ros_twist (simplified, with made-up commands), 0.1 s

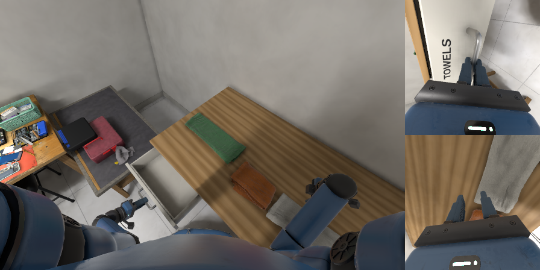R 321 -446 933, 13 -15 -98, -94 28 -17, 38. L 317 336 695, 61 -57 -56, -41 38 -83, 12. Base. Head 3 54. Camera 105 3 1652, 58 3 -81, 5 -100 0

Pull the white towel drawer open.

right_twist: {linear: {x: 0.000, y: 0.000, z: 0.000}, angular: {x: 0.00, y: 0.00, z: 0.00}}
right_gripper: {position: 0.038}
left_twist: {linear: {x: 0.000, y: 0.000, z: 0.000}, angular: {x: 0.00, y: 0.00, z: 0.00}}
left_gripper: {position: 0.000}
cmd_vel: {linear: {x: 0.000, y: 0.000}, angular: {z: 0.00}}
head: {pan: 0.00, tilt: 0.00}
